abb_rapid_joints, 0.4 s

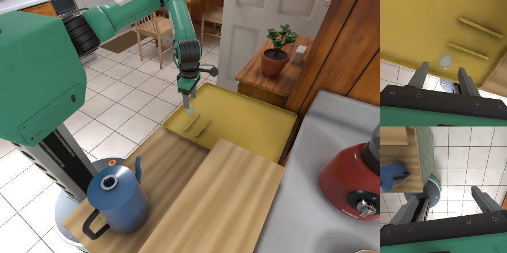R joints 139 70 -108 109 -65 112 -139, 449 -410 1205, 0 0 -100, 0 -100 0, 110. L joints 115 64 -123 123 -86 75 -124, 473 315 930, 1 0 -100, 0 -100 0, 60. Torso joints 596. Base. Camera 731 -258 1459, -28 61 -74, 92 40 -2
T_ROB_R: MoveAbsJ [139.2,70.0,-107.7,108.5,-64.7,111.8,-139.1], vmax, fine, tool0;
T_ROB_R: g_MoveTo 110.0;
T_ROB_L: MoveAbsJ [115.5,63.5,-122.9,123.0,-86.3,75.3,-124.3], vmax, fine, tool0;
T_ROB_L: g_MoveTo 59.7;
Set_torso [596.2];
Set_base [0.0,0.0,0.0];

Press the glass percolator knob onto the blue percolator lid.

T_ROB_L: MoveAbsJ [115.0,63.4,-123.1,123.1,-86.8,74.9,-123.9], vmax, fine, tool0;
Set_base [-0.1,0.0,0.0];
